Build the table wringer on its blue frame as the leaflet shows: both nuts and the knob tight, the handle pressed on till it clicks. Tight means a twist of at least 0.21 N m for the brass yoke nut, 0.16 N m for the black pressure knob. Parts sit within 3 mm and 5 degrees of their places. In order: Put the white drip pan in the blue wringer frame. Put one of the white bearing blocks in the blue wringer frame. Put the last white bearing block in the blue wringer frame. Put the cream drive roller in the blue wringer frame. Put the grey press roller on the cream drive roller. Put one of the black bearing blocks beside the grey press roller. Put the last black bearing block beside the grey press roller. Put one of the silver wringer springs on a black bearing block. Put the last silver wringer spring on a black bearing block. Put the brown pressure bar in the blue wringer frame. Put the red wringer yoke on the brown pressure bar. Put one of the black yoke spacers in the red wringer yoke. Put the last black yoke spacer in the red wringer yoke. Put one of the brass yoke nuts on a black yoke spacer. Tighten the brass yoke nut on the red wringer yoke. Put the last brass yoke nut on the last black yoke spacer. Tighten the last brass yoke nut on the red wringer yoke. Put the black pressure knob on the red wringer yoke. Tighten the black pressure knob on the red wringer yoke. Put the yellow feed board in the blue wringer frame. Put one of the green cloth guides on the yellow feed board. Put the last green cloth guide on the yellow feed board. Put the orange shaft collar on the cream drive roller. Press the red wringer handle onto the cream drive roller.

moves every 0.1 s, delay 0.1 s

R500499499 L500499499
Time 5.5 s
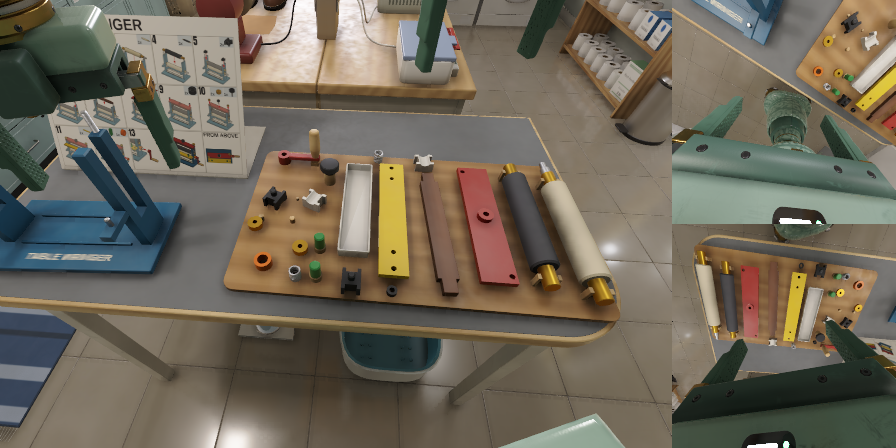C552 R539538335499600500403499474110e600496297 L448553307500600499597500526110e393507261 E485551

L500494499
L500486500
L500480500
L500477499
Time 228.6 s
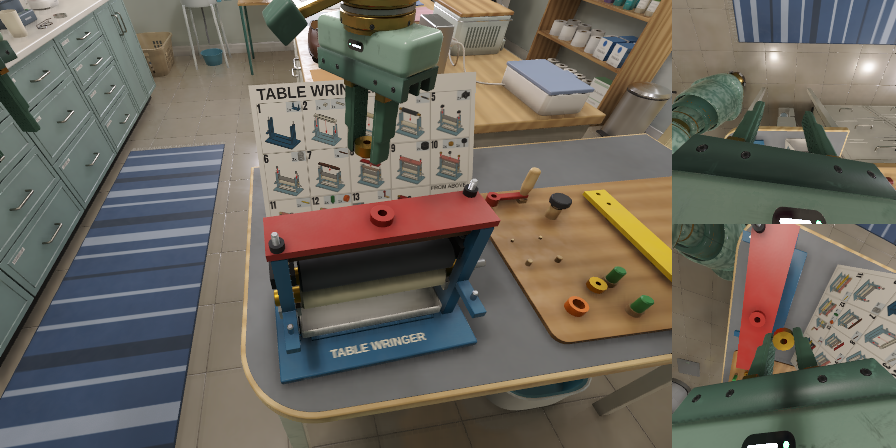C546 R506551324500600500428500569026e567502286 L400556340500600500507500600054e379516272 E507545

R461499465500476501500
R465499467500478500500
R472500474499483500500
R480502481499489501500
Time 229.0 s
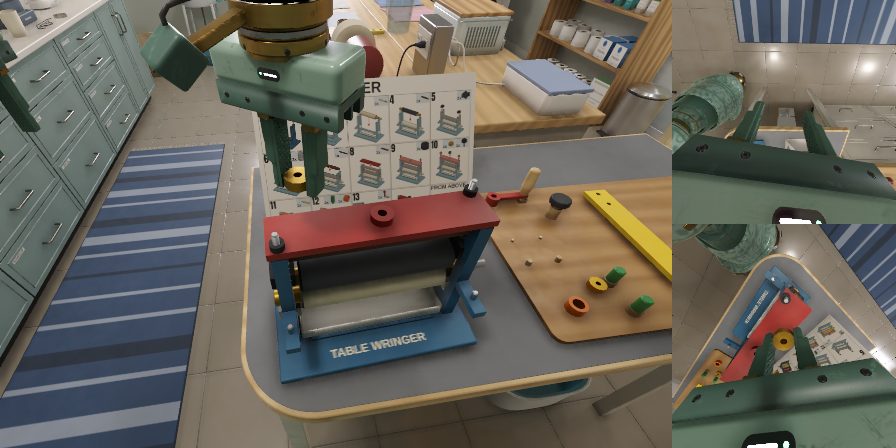C546 R490551309501600500408500539026e557501286 L400556340500600500507500600054e379516272 E507545

R490501490500495501500
R498500497
R500499499500500500500
hold
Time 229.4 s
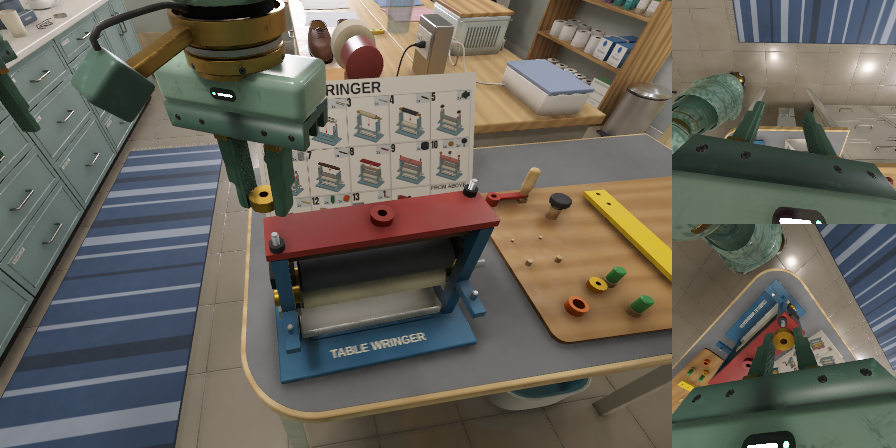C546 R486552305500600500405500533026e556501285 L400556340500600500507500600054e379516272 E507545

hold
R501500500
hold
hold
hold
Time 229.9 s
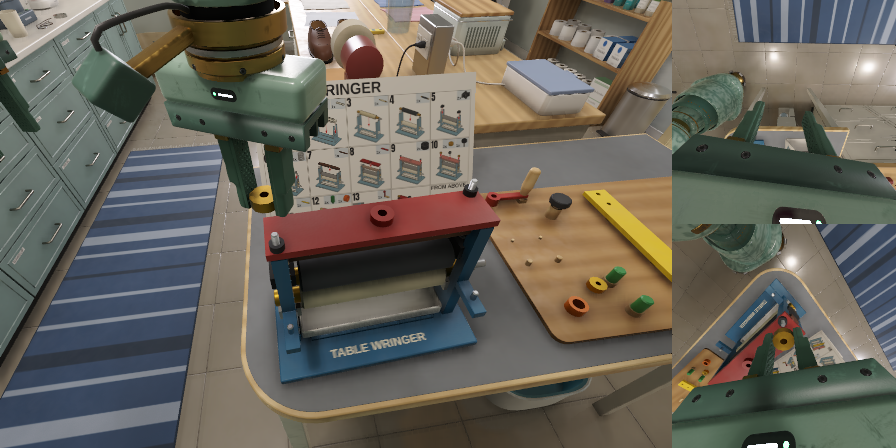C546 R486552306500600500405500533026e556501285 L400556340500600500507500600054e379516272 E507545

R501505499501500500500
R502511500
R502514500
R501513499
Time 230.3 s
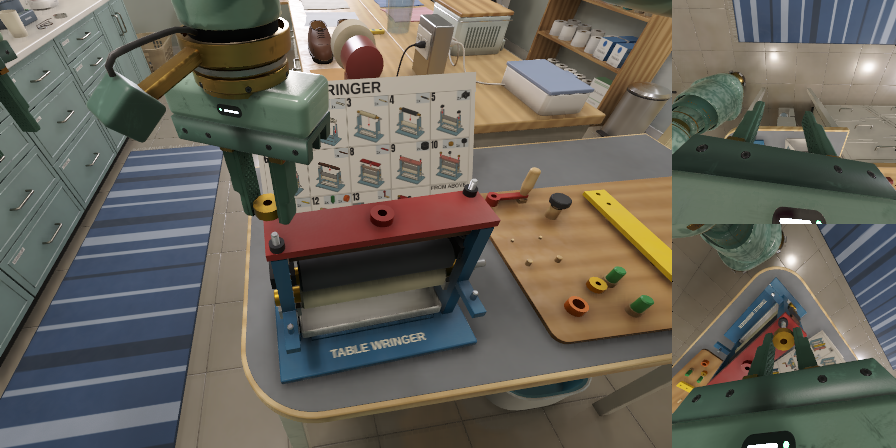C546 R487556306500600501406500533026e557503287 L400556340500600500507500600054e379516272 E507545

R500511499
R500508500
R500504499
hold
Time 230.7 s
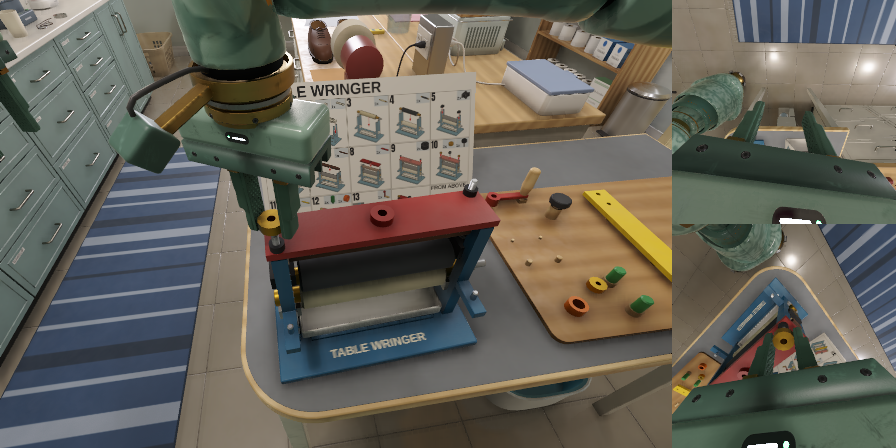C546 R487560306500600501406500533026e557505288 L400556340500600500507500600054e379516272 E507545

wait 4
R500500500
R500501500
R500503499
R501504499
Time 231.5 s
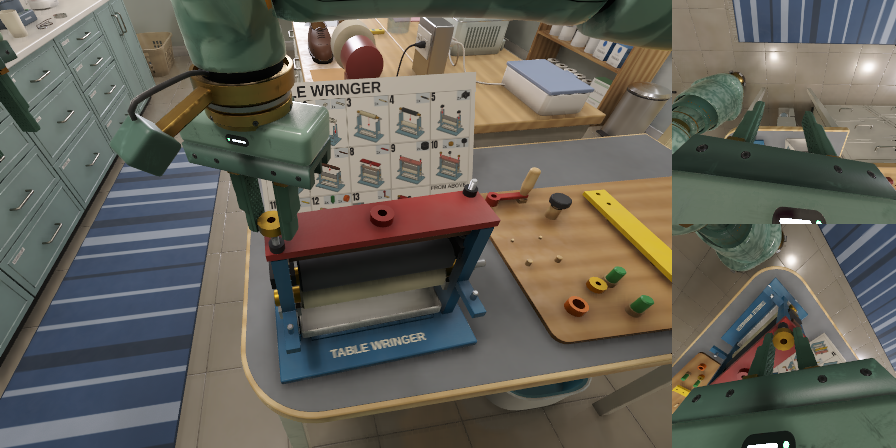C546 R487560306500600501406500533026e557506288 L400556340500600500507500600054e379516272 E507545

R501504499
R500504499
R500504499
R500504500
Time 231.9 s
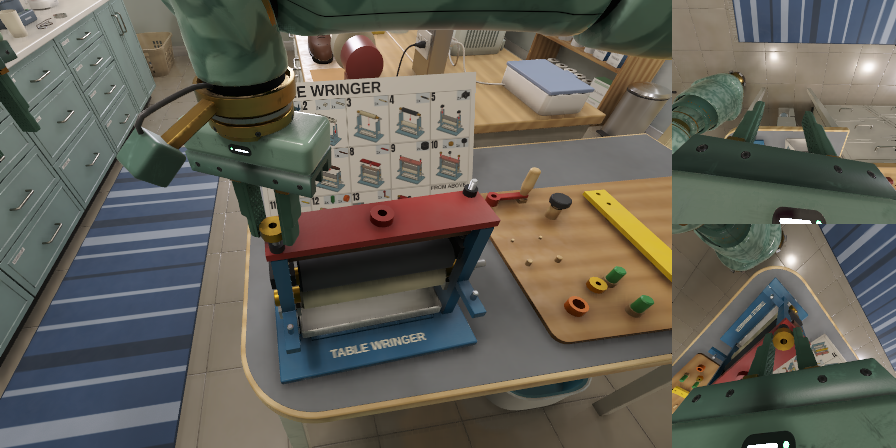C546 R487562306500600501405500533026e557507289 L400556340500600500507500600054e379516272 E507545

R500504500
R501503500
hold
hold
hold
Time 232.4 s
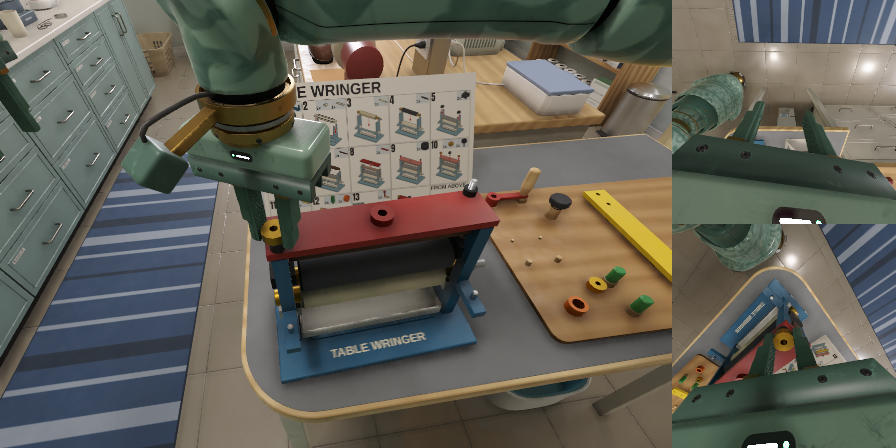C546 R487563306500600501405500533025e557507289 L400556340500600500507500600054e379517272 E507545

R501502500500508500500
R501501500500518500500
R501501500500532500500
R500501500500544500500
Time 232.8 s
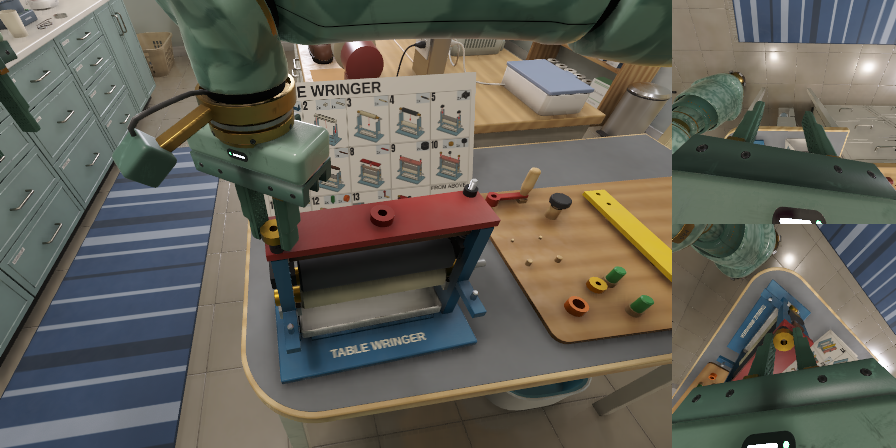C546 R487563306500600501418500557025e557507289 L400556340500600500507500600054e379517272 E507545

R500501500500550501500
R500500500501551501500e503507503
R500500500500551500500
R500500500500551501500
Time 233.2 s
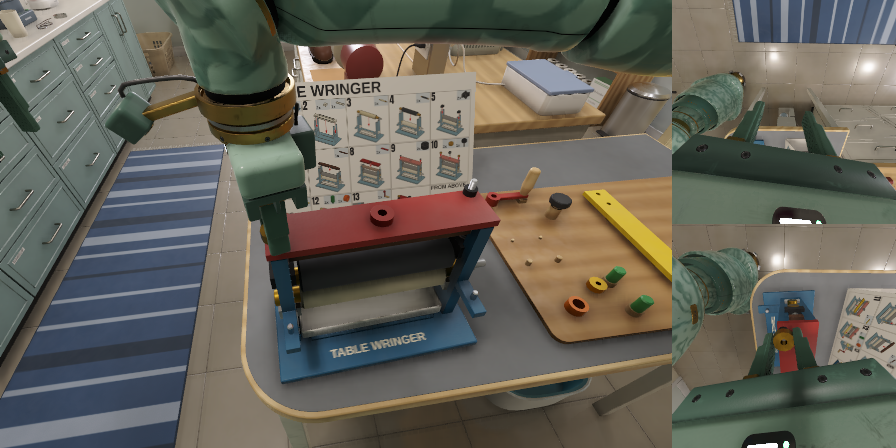C546 R487563305500600500481500598025e557509290 L400555340500600500507500600054e379516272 E507545

R500500500501551501500
R500500501501551500500
R500500501500550500500
R500500501501550501500
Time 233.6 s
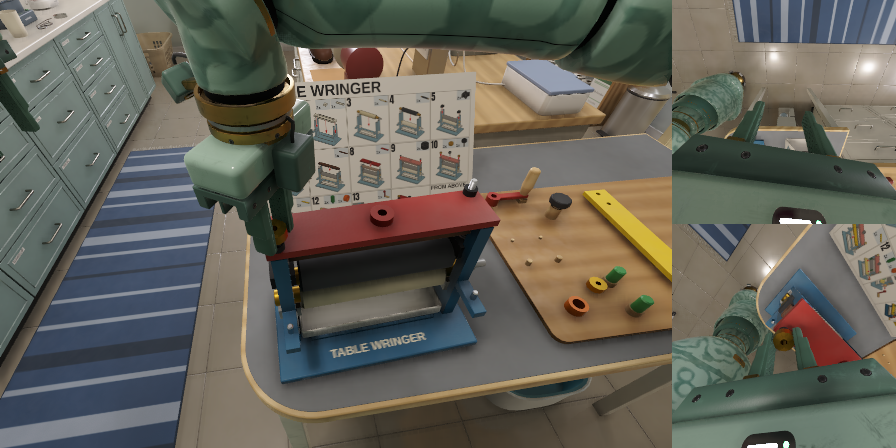C546 R487563305500600500556500583025e557511290 L400555340500600500507500600054e379516272 E507545

R500500501501551501500
R500500501500551501500
R500500501500550501500e500509503 Le500500500
R500500501500550501500
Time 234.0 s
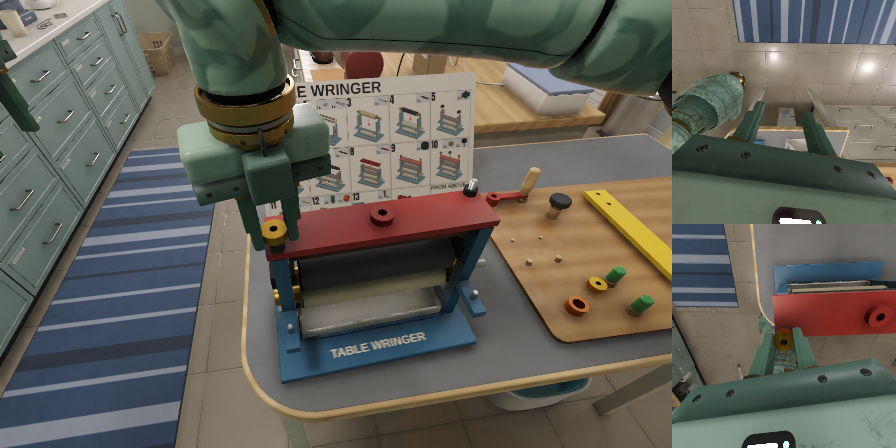C546 R487563305500600501598500520025e558513291 L400555340500600500507500600054e379516272 E507545

R500500501500551501500
R501500501501551501500
R501500501501551501500
R501500501500551501500
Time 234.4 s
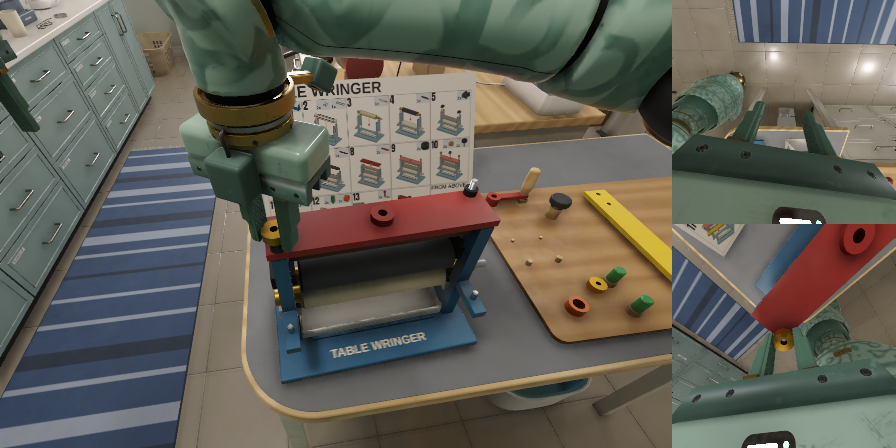C546 R487563305500600501583500444025e558516292 L400556340500600500507500600054e379516272 E507545

R501500501500550501500e500510503
R501500501501550501500
R501500501501551501500
R501500501501551501500
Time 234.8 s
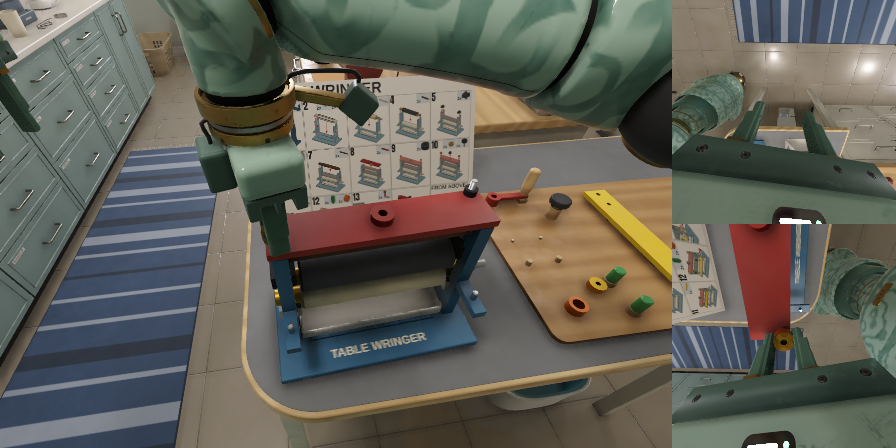C546 R487564305500600501520501402025e557520293 L400556340500600500507500600054e379517272 E507545

R501500501501550501500
R501500501500547501500e498513503
R501499501500529500500
R501499500501510500500
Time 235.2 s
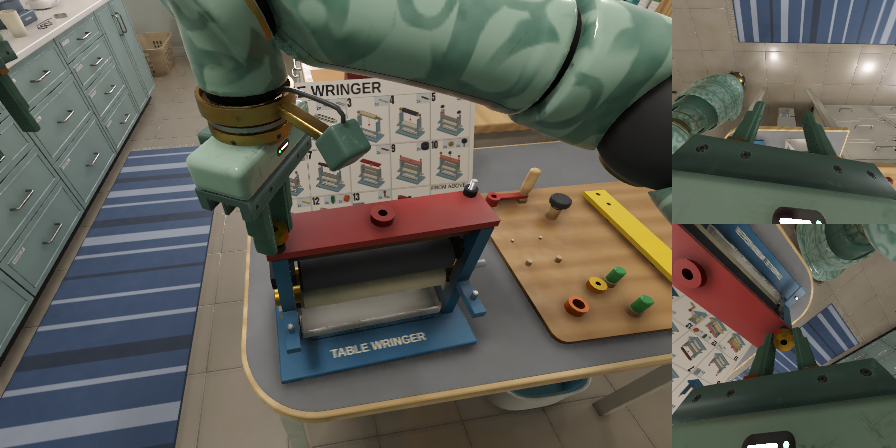C546 R486564306500600501458501409025e557524294 L400556340500600500507500600054e379517272 E507545

hold
hold
R501500500500492500511
R501501500500482500500
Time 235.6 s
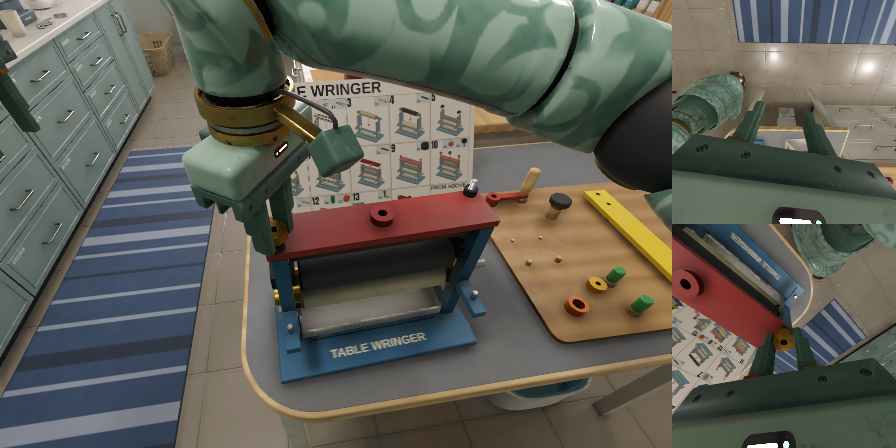C546 R486564306500600501460501408034e557524294 L400556340500600500507500600054e379517272 E507545

R501500500501467500500
R500499500501455500500
R500499499500451499500
R500499499500450499500
